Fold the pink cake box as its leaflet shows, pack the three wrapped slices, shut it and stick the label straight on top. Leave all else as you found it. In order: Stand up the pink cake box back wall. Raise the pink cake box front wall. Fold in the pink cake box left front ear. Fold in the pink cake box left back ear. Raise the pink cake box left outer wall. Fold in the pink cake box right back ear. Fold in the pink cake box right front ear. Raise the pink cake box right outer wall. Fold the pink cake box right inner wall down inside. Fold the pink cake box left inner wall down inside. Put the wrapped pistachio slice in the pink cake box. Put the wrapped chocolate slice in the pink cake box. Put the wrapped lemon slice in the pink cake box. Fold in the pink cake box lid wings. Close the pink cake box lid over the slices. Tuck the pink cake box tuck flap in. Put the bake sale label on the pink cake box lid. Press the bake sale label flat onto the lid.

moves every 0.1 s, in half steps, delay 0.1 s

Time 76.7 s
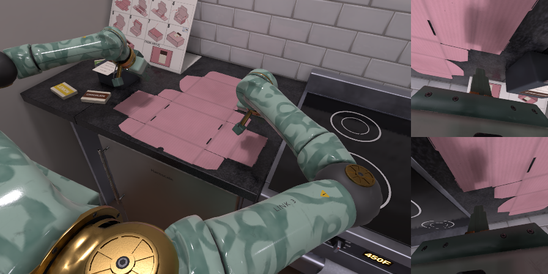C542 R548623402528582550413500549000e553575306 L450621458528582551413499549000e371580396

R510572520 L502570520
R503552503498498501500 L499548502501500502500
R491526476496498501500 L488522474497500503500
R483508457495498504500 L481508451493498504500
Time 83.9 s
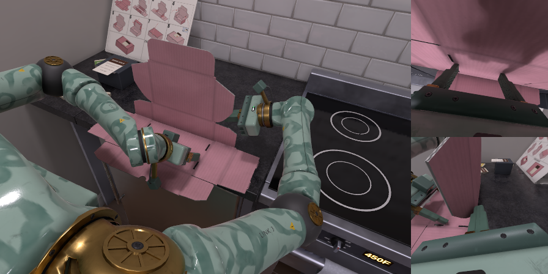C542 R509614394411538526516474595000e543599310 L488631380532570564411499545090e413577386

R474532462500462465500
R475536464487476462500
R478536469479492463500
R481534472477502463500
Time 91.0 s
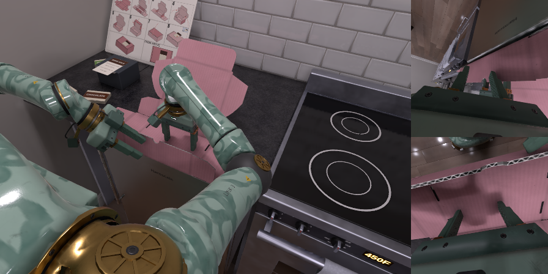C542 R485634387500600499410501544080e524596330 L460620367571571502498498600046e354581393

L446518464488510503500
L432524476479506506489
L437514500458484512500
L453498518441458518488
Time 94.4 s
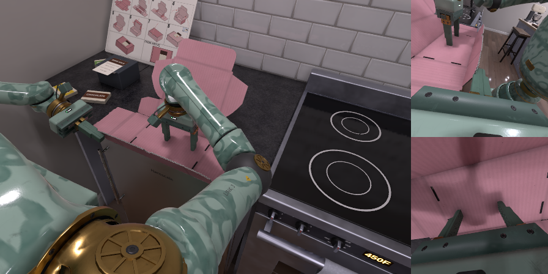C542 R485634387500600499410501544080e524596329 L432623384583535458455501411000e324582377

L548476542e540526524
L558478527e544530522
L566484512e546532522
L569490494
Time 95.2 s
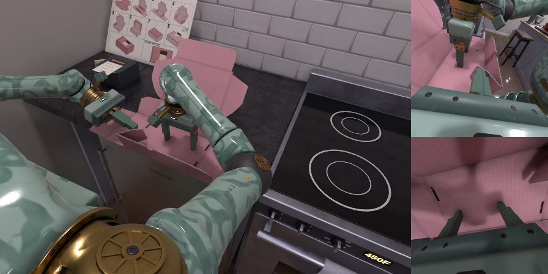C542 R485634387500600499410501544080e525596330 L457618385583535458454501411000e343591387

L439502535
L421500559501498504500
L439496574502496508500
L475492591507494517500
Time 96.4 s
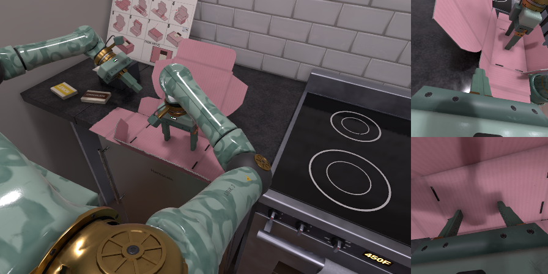C542 R485634387500600499410501544080e525596330 L451620437570564467457500410000e368582396

L534550501501510502500e567532493
L528544460499504498500e494546487
L505514440495500491500
L490476436492496481500
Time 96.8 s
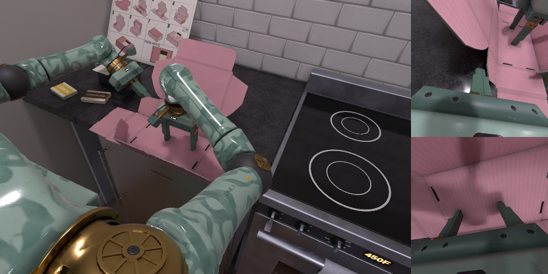C542 R485634387500600499410501544080e525596330 L454626431570562464455500411000e371590394

L488462437488482472500
L498462438486470467500
L516466441488468466500
L532472445490474472500
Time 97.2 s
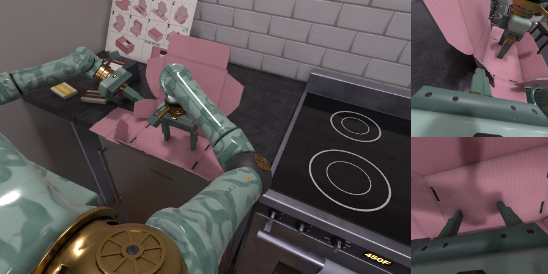C542 R485634387500600499410501544080e525596329 L455618417589540477474502403000e350597387

L548482452493486483500
L560492462498496492500
L565498466
L554502472
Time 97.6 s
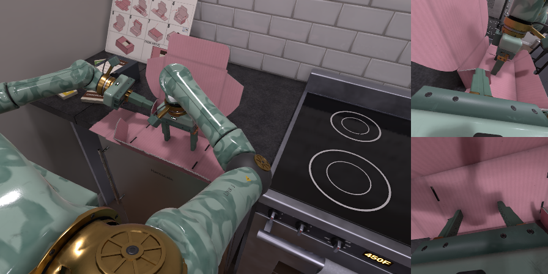C542 R485634387500600499410501544080e525596330 L465616409592535480478501402000e352601386

L496502501
L434502532
L401502533501504504500
L397502512502510508500
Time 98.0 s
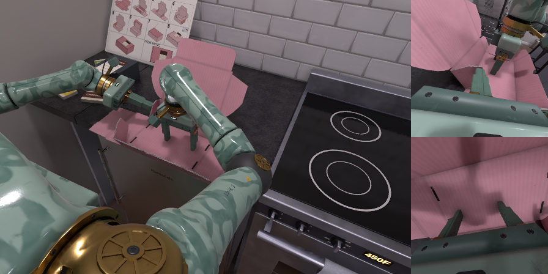C542 R485634387500600499410501544080e525596329 L454616412591536478476501403000e346600384

L398504480504516513500
L397506455505522517500
L396504445506524519500
L395506448506524521500
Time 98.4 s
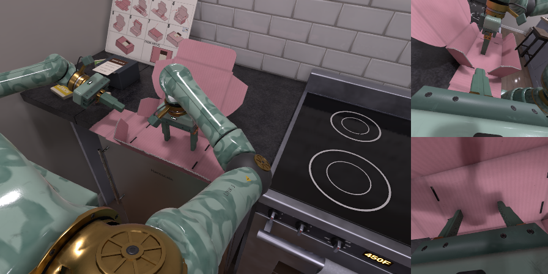C542 R485634387500600499410501544080e525596329 L432617403582548468463502407000e331593379

L396516464507520523500
L398530486509514522500
L399542511511508524500
L404546528512504526500
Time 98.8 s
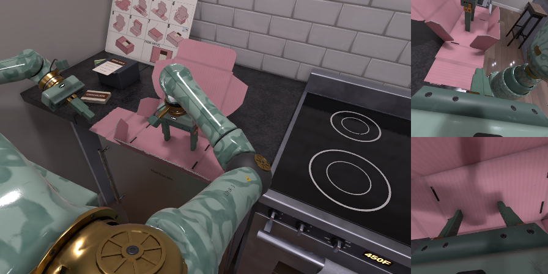C542 R485634387500600499410501544080e525596330 L413622401572561465455501411000e320584373

L438532523508502519500
L476514509
hold
hold
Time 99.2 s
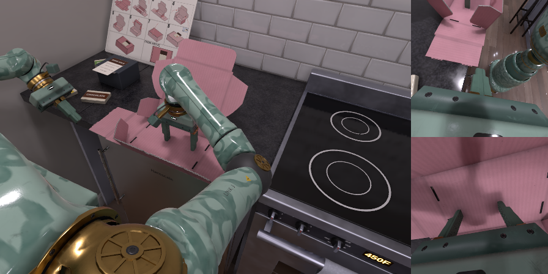C542 R485634387500600499410501544080e525596330 L405626404566567467455501411000e318583371

L516540504496490493500
L529572506491480484500
L539558497494484485500
L540516486497492488500
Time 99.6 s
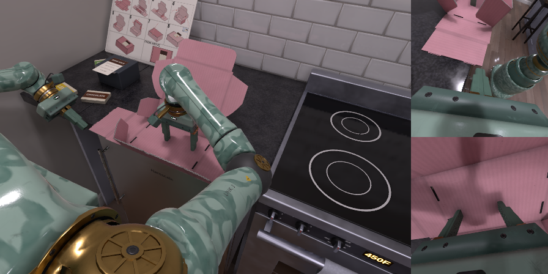C542 R485634387500600499410501544080e525596329 L410636404574561470463500407000e319588370

L531478487494498485500
L521456492491500476500
L519444494489500470500
L527440494488500468500
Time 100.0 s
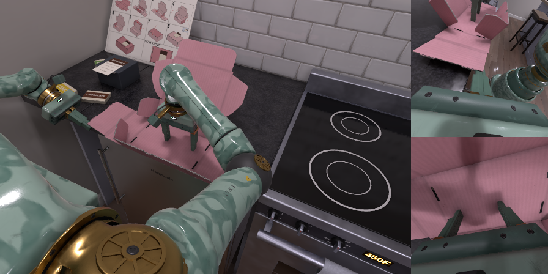C542 R485634387500600499410501544080e525596329 L415629401582547468464501407000e319589370

L549446490488500474500
L569458486492500479500
L586476487
L591492492499500496500
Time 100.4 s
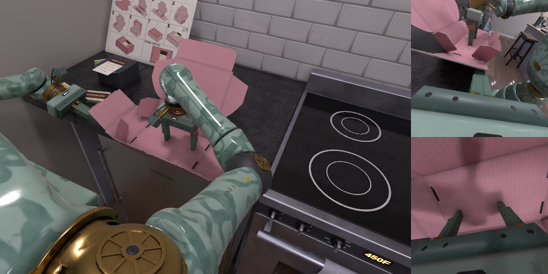C542 R485634387500600499410501544080e525596330 L428620399588532466463501407000e324594372

L588502495
L580504497
L569504494
L551506495
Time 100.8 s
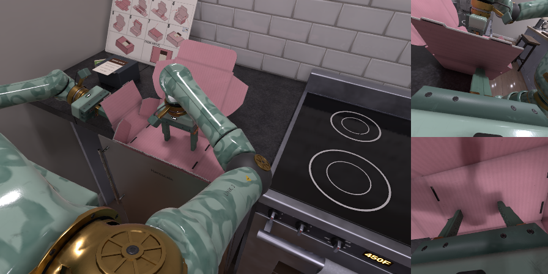C542 R485634387500600499410501544080e525596330 L445620398588532465463501407000e335600378

L497518518
L441526547
L408524563502500506500
R501514498 L404512564506502515500
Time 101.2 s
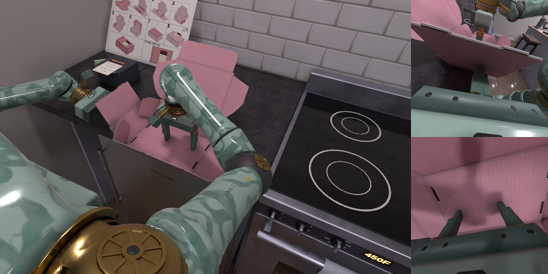C542 R485634387500600499410501544080e525596329 L436625405588533466463501407000e333599377

R503478497 L417478558508508521500
R505434496498502501500 L431448550512516526510
R506398498e519424515 L453438533523526529507
R507394496501504502493e518422511 L473446514532536532500
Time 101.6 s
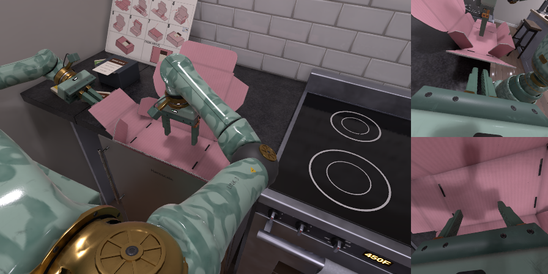C542 R486619387500600499411501545080e527586332 L421615415574554460450504413004e333589381

R515412494498514507500e523430501 L492458500539542534506
R524434491495528512488e528446490 L503466495546544534512
R532460488493542519500 L508468493548546534500
R538478487492552521487 L508464493548548536506
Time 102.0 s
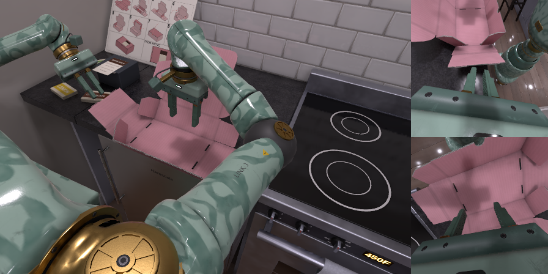C542 R492607385490599497424494565051e533575330 L422608415544582463423513437022e342579389

R544490487492558523500 L509464495548546534500
R547492488491562528488e545510455 L511464495547546532505
R546494486491564528500e544516452 L515468494542544529500
R546496486491564528487e543516448 L521472494537542527513
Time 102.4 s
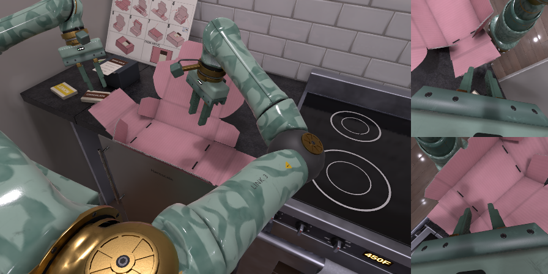C542 R501606383470595500463488592026e543576321 L424601414514598483405509470039e352569394

R547494488491564528500e540514444 L540476486536546525500
R549494490490564528488 L565482474533554521515
R549494490491564528500 L597496461520554513500
R550496492491562528494 L617510453507552504516
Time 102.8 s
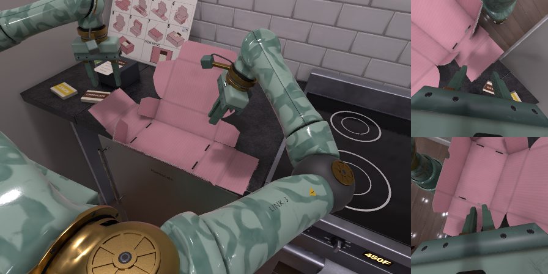C542 R510605381456589510505491599013e551578309 L437598410499600500400499503055e369563397

R549500496493558527500 L626518448500552500500e622524497
R546508501496552528495 L626522446499550498509e621532487
R550526514504544534500 L611536453499542498500e608542478
R557540529512536540500 L591550461499532498500e586550475
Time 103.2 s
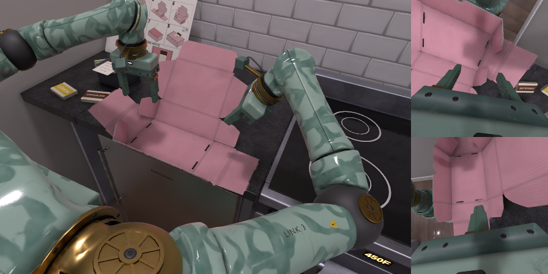C542 R522608383442576530547500589000e555583297 L465604398498600501409498541080e394568395

R556556542515522535500 L559578474499520498500e553570476
R549562554514510527500 L533598484e527584478
R538560566510494512500 L516606491e510588478
R529556569502484501500 L512600492e508580477
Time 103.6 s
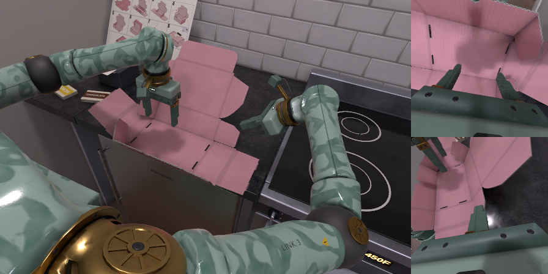C542 R533620394432563538550502587000e551592302 L472624395499600501411498546080e402583390

R514536548499486496500 L509576495
R501514518501492496500 L503548497
L499528496
L499522498
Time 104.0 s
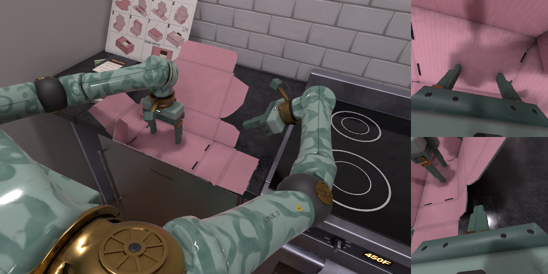C542 R534624398432564534545501589000e545590312 L473633395500600501411499546080e403592387

L498520499
hold
hold
hold
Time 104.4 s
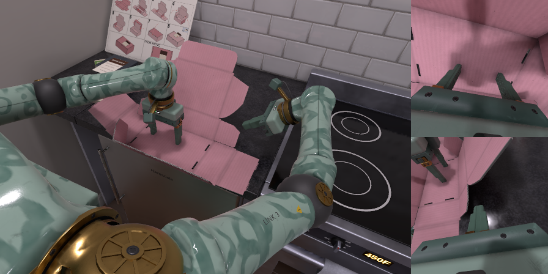C542 R534624398432564534545501589000e545590312 L473633395500600501411499546080e403592387

hold
hold
R501500502
R501500504
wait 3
R475524499501500502500
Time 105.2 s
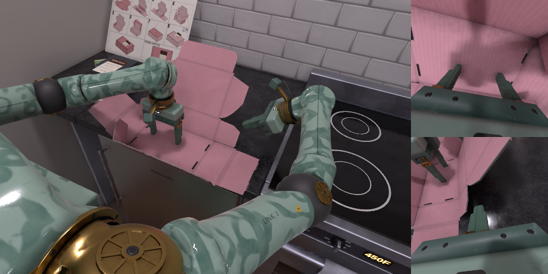C542 R534624399432564534545501589000e545590313 L473633395500600501411499546080e403592387

R450542494502498506500
R448516474505498511500
R460474456509502518500
R461456453514518525500
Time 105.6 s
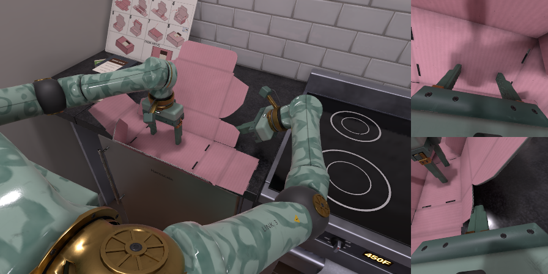C542 R525627395428560536545500589000e547597303 L473633395500600501411499546080e403592387

R456458463517530530500
R446462478519532530500
R438468493518526526500
R434480511511514516500
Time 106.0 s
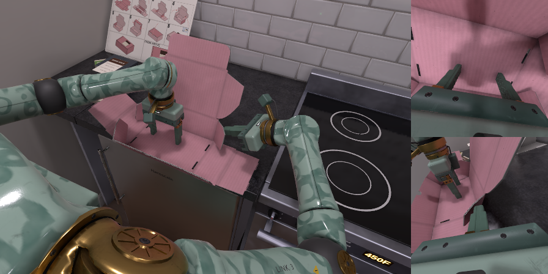C542 R514619389428540556562500579000e550606285 L473633395500600501411499546080e403592387

R436492525504504507500
R434498532
R445498527
R502498499
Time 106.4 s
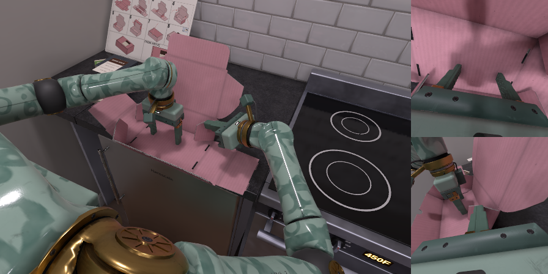C542 R501617393428534561565501576000e547608290 L473633395500600501411499546080e403592387

R563502467
R583506442500498500500
R567506430500492500500
R539510413500486500500e515490431
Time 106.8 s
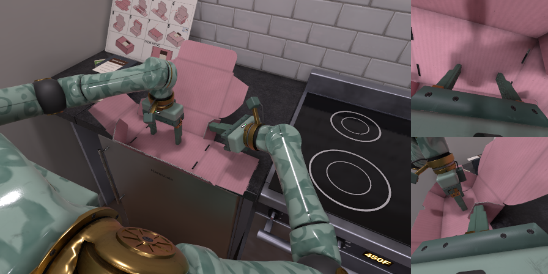C542 R511618385428534560564501577000e551605279 L473633395500600501411499546080e403592387

R515512395500482500500
R502514387498478501500
R500514387498478501500
R498516388500478500500
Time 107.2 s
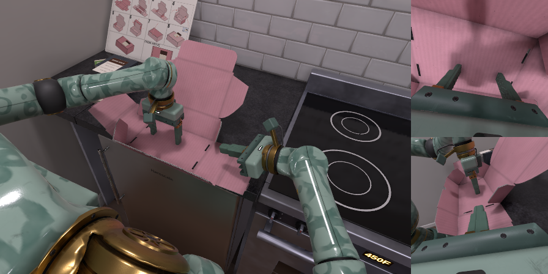C542 R514620364421535550554501584000e554601262 L473633395500600501411499546080e403592387

R491520392500480500500
R471530408
R451538433
R435528477
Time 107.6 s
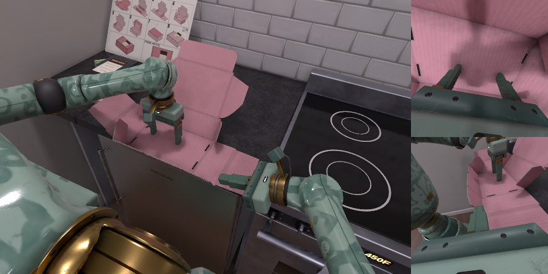C542 R509626342416535543546501589000e554593247 L473633395500600501411499546080e403592387

R435508519
R466486548
R504470557
R516466560
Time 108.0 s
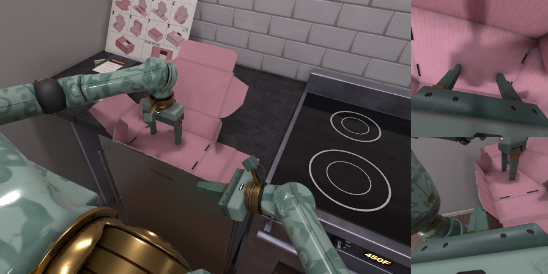C542 R501625347416534542545501589000e553599254 L473633395500600501411499546080e403592387

R505468561
R487474560
R469478559
R454486549e485528555
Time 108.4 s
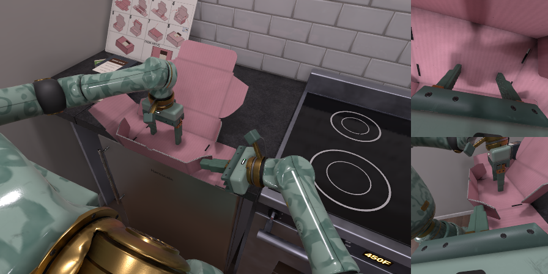C542 R499619361416535541545501589000e553603267 L473633395500600501411499546080e403592387

R443494540
R437500535
R448498530
R504500501500500500500
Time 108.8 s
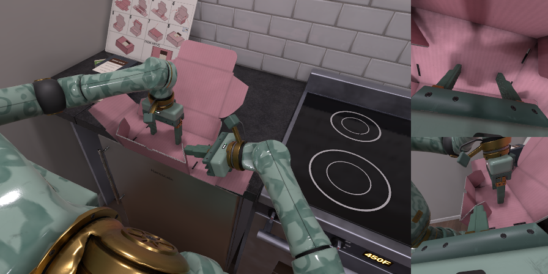C542 R488618368416535541545501589000e549608276 L473633395500600501411499546080e403592387

R562502469
R594502449499500496500
R597502446495500491500
R596504444491500482500
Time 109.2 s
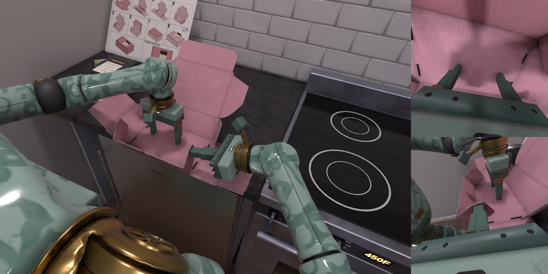C542 R503618360417538541545501589000e554601266 L473633395500600501411499546080e403592387

R595506441486500475500
R591516442485498471500
R591530442485498471500
R589542442486498473500
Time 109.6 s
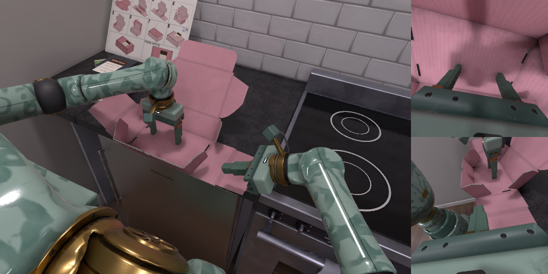C542 R520620349425554537545501589000e558587256 L473633395500600501411499546080e403592387

R582546447487500477500
R553530468491500484500
R519512488
hold
